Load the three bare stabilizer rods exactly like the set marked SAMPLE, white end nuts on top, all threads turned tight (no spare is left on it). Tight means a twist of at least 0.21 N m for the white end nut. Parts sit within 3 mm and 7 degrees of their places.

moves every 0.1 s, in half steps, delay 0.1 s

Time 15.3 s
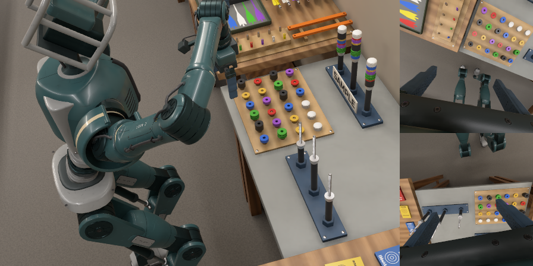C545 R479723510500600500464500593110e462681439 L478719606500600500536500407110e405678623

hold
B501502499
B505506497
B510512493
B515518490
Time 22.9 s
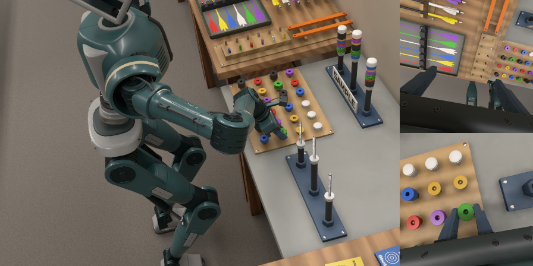C545 R517809538547588510521500402029e480726467 L504719670500600500521500402110e432683681

R500472498
R501446494
R503426483
R506410466e455458458
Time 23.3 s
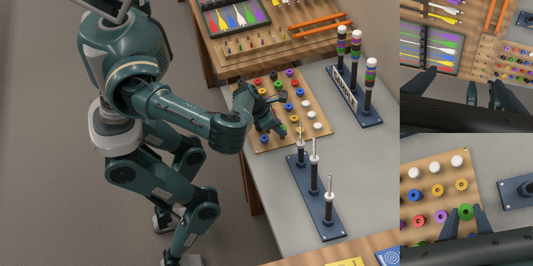C545 R517803538547588510521500402029e478724465 L504719670500600500521500402110e432683681

R509400449498500500500
R510396443
R512398443
R511400441
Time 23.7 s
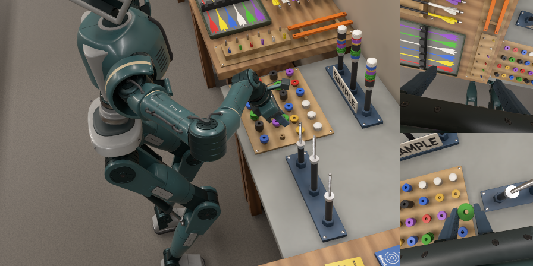C545 R518782528547588510521500402029e466717455 L504719670500600500521500402110e432683681

R510406437
R512432433
R513462430
R510484443 L500500500
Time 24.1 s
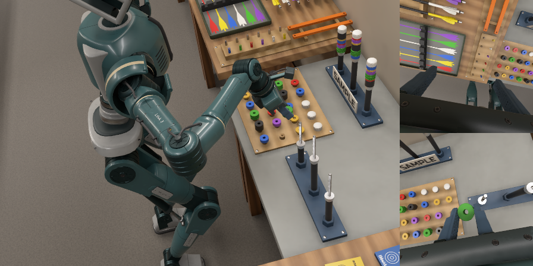C545 R520764517547588510521500402029e454718447 L504719670500600500521500402110e432683681

R507496462
R505502483
hold
hold
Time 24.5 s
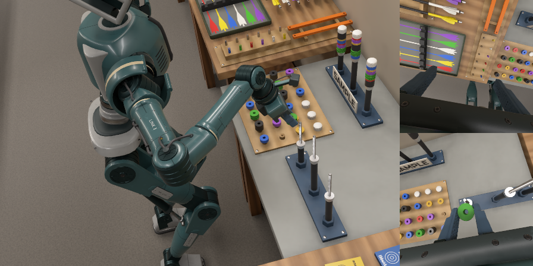C545 R522761506546588510521500402029e448721444 L504719670500600500521500402110e431683681

hold
R504502501
R511504504
R520506506
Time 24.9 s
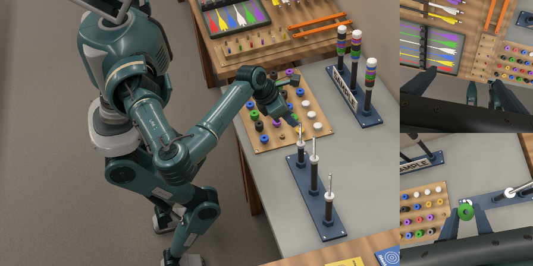C545 R523761506546588510521500402029e449721444 L504719670500600500521500402110e431683681

R524506508
R522506506e516484509
R515506505
R507504503500500498500
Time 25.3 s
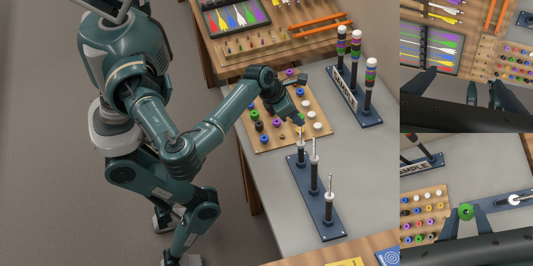C545 R527763508546588510521500402029e452719446 L504719670500600500521500402110e431683681

R500506502
R500510500
R500518500
R500536500
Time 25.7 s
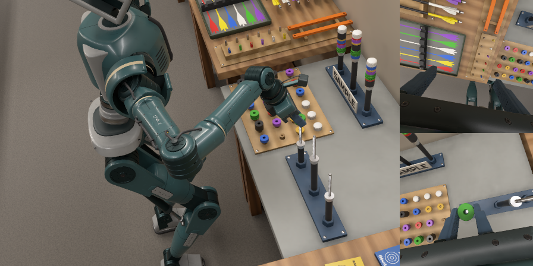C545 R528765508547588510521500402029e453718446 L504719670500600500521500402110e431683681

R500554500
R500570500
R500576500
R500566500
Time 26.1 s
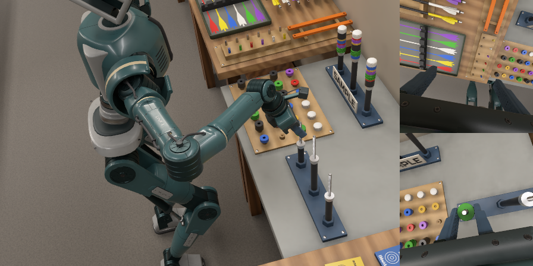C545 R528777508547588510521499402029e453720446 L504719670500600500521500402110e431683681

R498548500
R500526500
R500512500500500500514
hold
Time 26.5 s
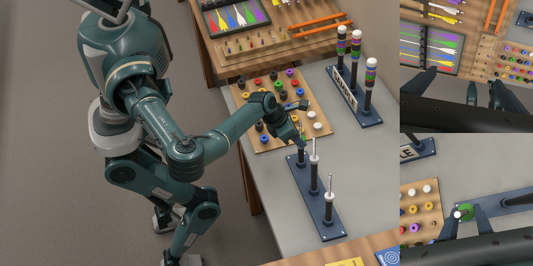C545 R528786508547588510521499402030e455722447 L504719670500600500521500402110e431683681

hold
hold
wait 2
R489496498
R475494497
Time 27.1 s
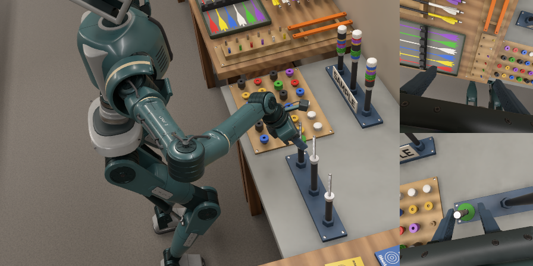C545 R528787508547588510521499402044e455722447 L504719670500600500521500402110e431683681

R455494500
R441498509
R444508537
R453520566
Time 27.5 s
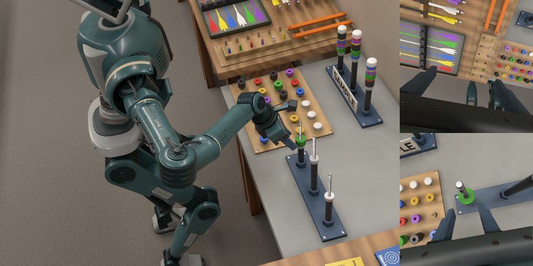C545 R519785509547588510521499402044e449725444 L504719670500600500521500402110e431683681

R470532591500500502500
R485536605
R496538609e616486586
R504536609e608496596
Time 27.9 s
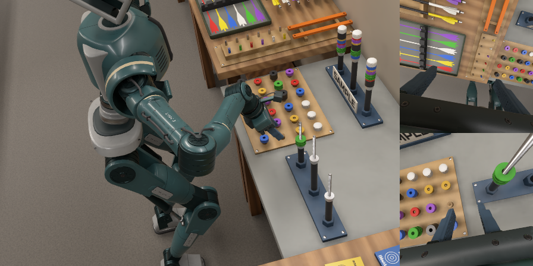C545 R512790524547588510521499402044e464722453 L504719670500600500521500402110e431683681

R508532596e587504591
R505526582502500502500e564508581
R505518558
R502512534
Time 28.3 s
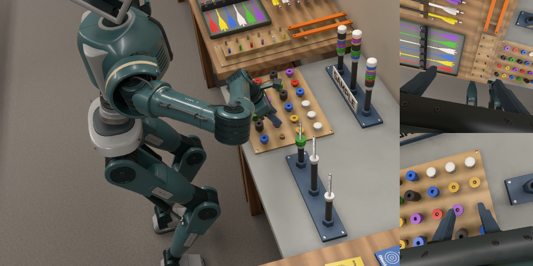C545 R514798548547588510521499402044e484722473 L504719670501600500521500402110e431682681

R501504514
hold
R500500500
hold
hold
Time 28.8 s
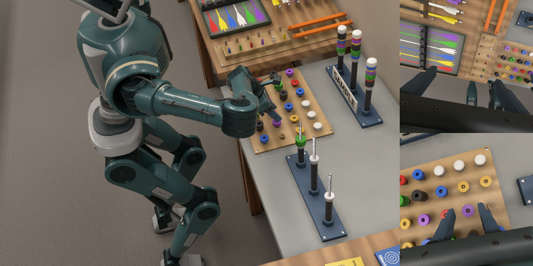C545 R514800552547588510521500402044e487723477 L504719670500600500521500402110e431682681

hold
hold
R502500498
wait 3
R500510500
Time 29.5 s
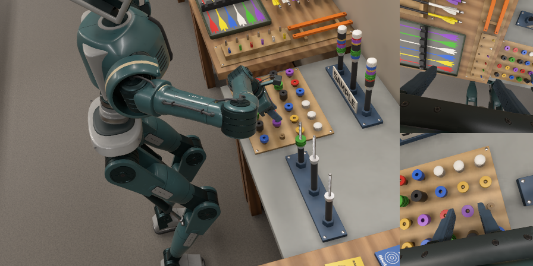C545 R514800552547588510521500402044e487723477 L504719670500600500521500402110e431682681

R500522500
R500538500
R500544500
R500536502
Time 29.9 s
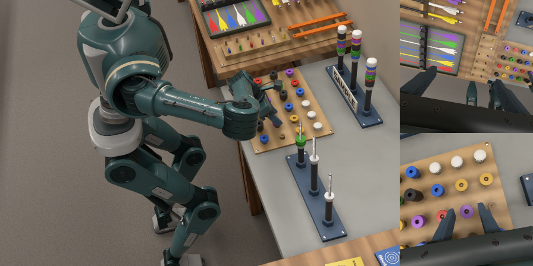C545 R514806552547588510521500402044e487726478 L504719670500600500521500402110e431682681

R500520502
R498508500
hold
hold
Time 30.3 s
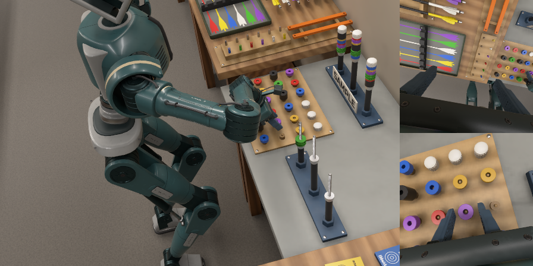C545 R514810552547588510521500402044e488730479 L504719670500600500521500402110e431682681

R502500500500500500473
hold
hold
hold
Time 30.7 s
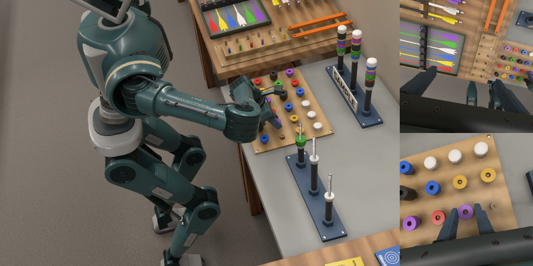C545 R514810552547588510521500402032e488730479 L504719670500600500521500402110e431682681

hold
hold
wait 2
R500484500
R500466498e499476494
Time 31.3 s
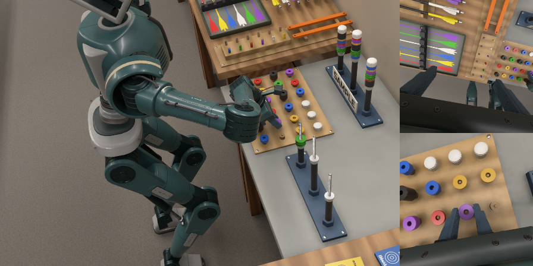C545 R514810552547588510521500402028e488730479 L504719670500600500521500402110e431682681

R501438494e491458485
R505418483e480450469
R516408454
R523410428
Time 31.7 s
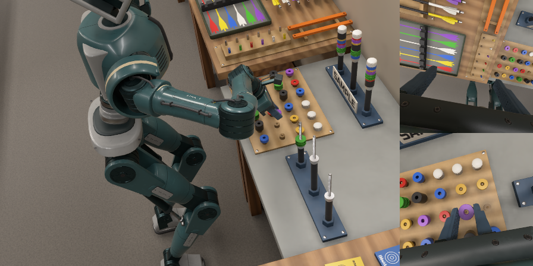C545 R515797550547588510521500402028e485722475 L504719670500600500521500402110e431683681

R527408416500500498500
R528410411
R530408411
R530414411
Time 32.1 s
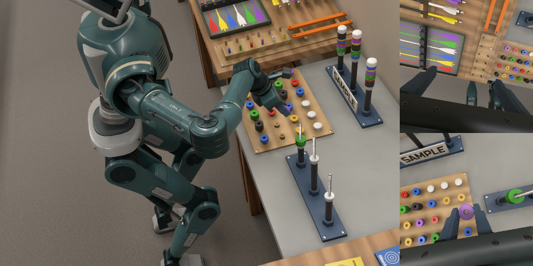C545 R521775531547588511521500402028e470716458 L504719670500600500521500402110e431683681

R530434409498500500500
R530458411
R522482433
R514496457
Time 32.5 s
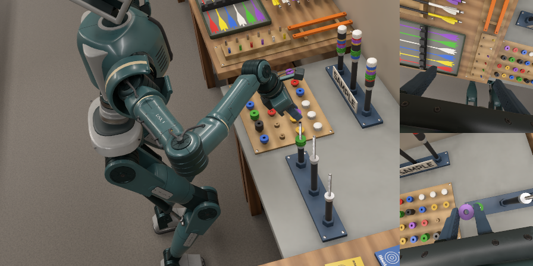C545 R526763514546588511522500402028e456718448 L504719670500600500521500402110e431683681

R508502478
hold
hold
hold
hold
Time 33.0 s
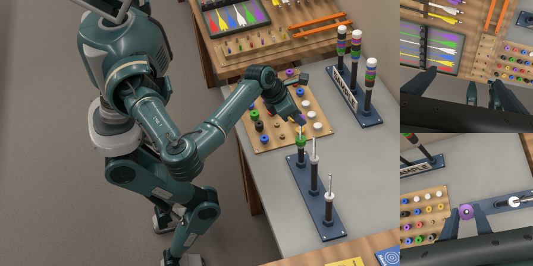C545 R528763508547588510521500402028e453720446 L504719670500600500521500402110e431683681

hold
R498500502
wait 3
R500504500
R500510500
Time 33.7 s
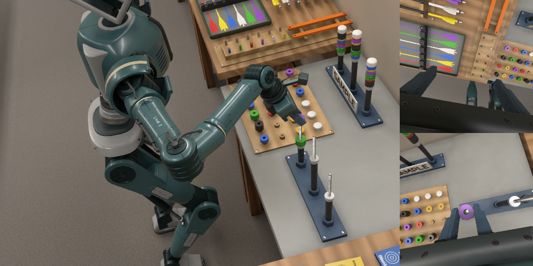C545 R528763508547588510521500402028e453720446 L504719670500600500521500402110e431683681

R500514500
R500518500
R500528500
R500540500
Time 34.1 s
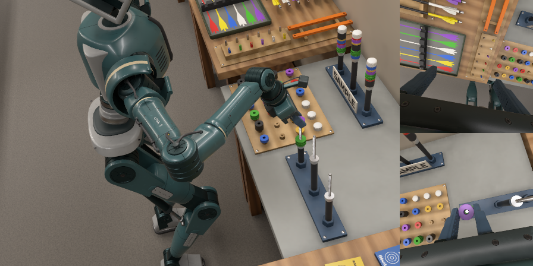C545 R528766508547588510521500402028e453721446 L504719670500600500521500402110e431683681

R500552500e498502498
R500558500
R500548500
R500538500
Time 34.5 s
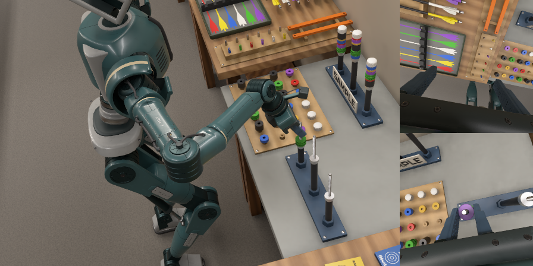C545 R528776508547588510521500402028e453722446 L504719670500600500521500402110e431683681

R500520500
R500508500500500500516
hold
hold
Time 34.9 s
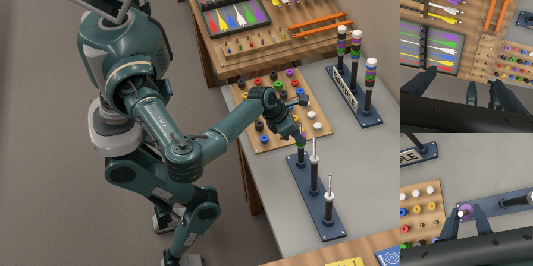C545 R528782508547588510521500402028e454722446 L504719670500600500521500402110e431683681

hold
hold
hold
R489494498
R475484497
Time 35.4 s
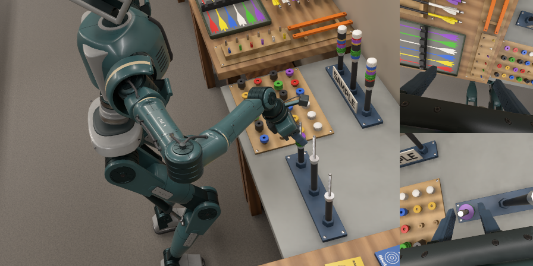C545 R528782508547588510521500402044e454722446 L504719670500600500521500402110e431683681

R459476498
R449474508
R455492533
R471514562
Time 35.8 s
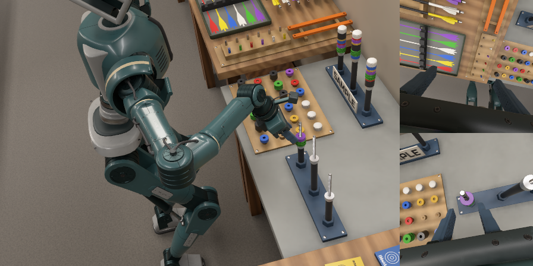C545 R520777508547588510521500402044e448724444 L504719670500600500521500402110e431683681

R483534591e581472542
R486544609e606470563
R487548612e614478584
R487550612e607492594
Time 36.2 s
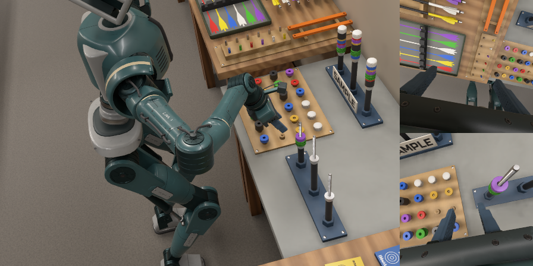C545 R515782523547588510521499402044e463719452 L504719670500600501521500402110e431683681

R489550612502500502500e597508606
R489548612e586518612
R487544604e570524609
R489538590e551526596
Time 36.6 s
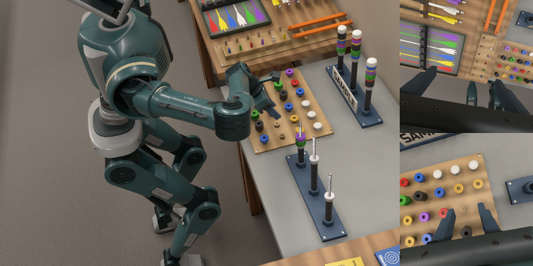C545 R513794551546588510521500402044e485720475 L504719670500600500521500402110e432683681

R493528562e531518565
R497516537
R499508516
hold
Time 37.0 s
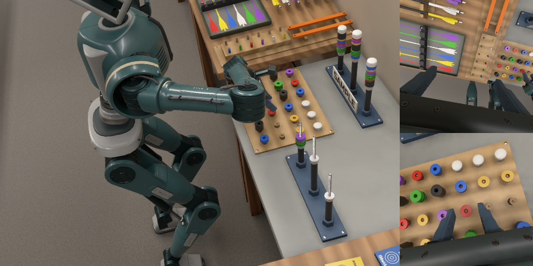C545 R511800565547588510521500402044e493724491 L504719670500600500521500402110e431683681

hold
hold
hold
R500510500
R500522500
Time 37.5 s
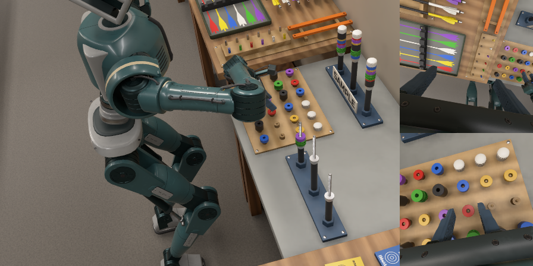C545 R511801566547588510521500402044e493724491 L504719670500600500521500402110e431683681

R500538500
R500544500
R500536500
R502520500
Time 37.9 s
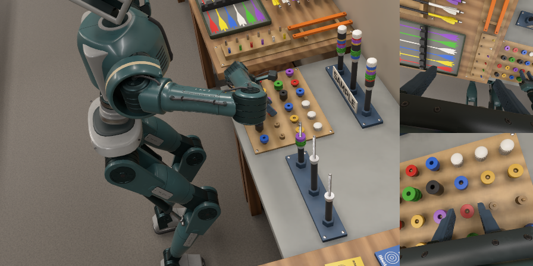C545 R511807566547588510521500402044e494729492 L504719670500600500521500402110e431683681

R500508500
hold
hold
R500500500500500500473
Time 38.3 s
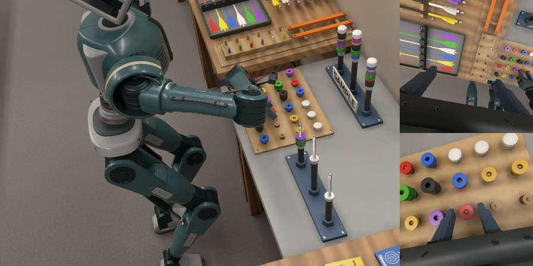C545 R511811566547588510521500402044e494731493 L504719670500600500521500402110e431683681

hold
hold
hold
hold
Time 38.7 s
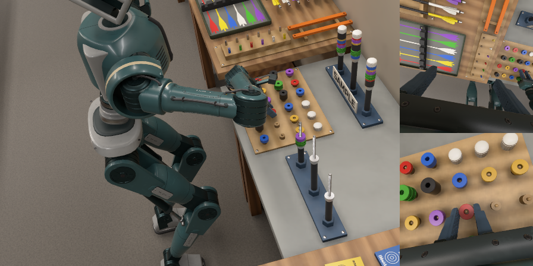C545 R511811566547588510521500402028e494731493 L504719670500600500521500402110e431683681

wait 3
R500486500
R500468498e499476496
R504448487e494460479 Le502498500
R509432470e484454458
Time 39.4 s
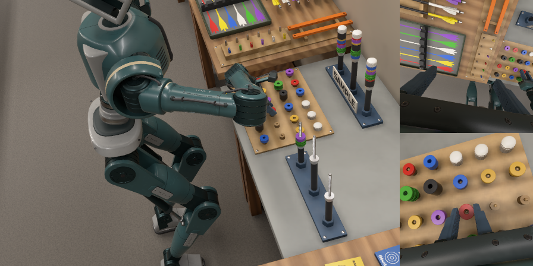C545 R511807566547588510522500402028e494729492 L504719670500600500521500402110e431683681

R516424444e468450429
R524420420
R528418409
R529418407
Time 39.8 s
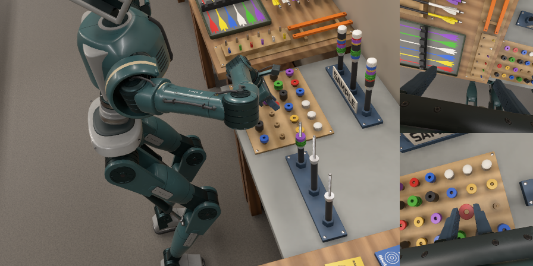C545 R515791554547588510521500402028e487719478 L504719670500600500521500402110e431683681

R529416405
R529416405498500498500e420486423
R529418405e423492435
R529424405
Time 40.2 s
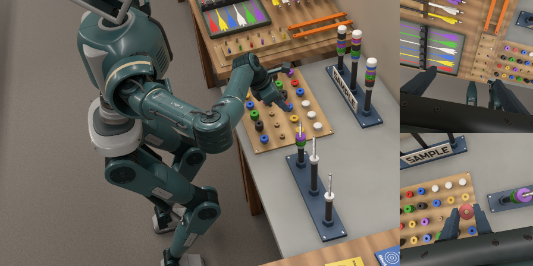C545 R520775536546588511521501402028e470714458 L504719670500600500521500402110e431683681

R529450405
R528482409
R522502433
R513510459
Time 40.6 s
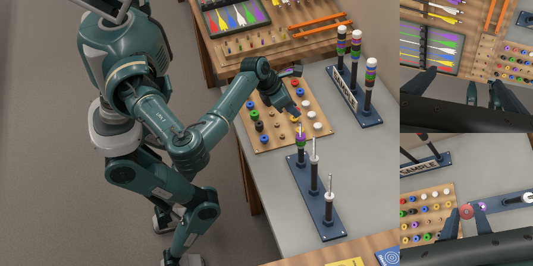C545 R526762514547588511522500402028e456718448 L504719670500600500521500402110e431683681

R505508481
hold
hold
hold
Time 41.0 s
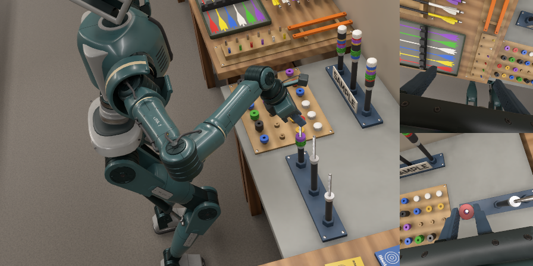C545 R528763508547588510521500402028e453720446 L504719670500600500521500402110e431683681

R500506502
R500512502
R500514500
R500518500
R500536500
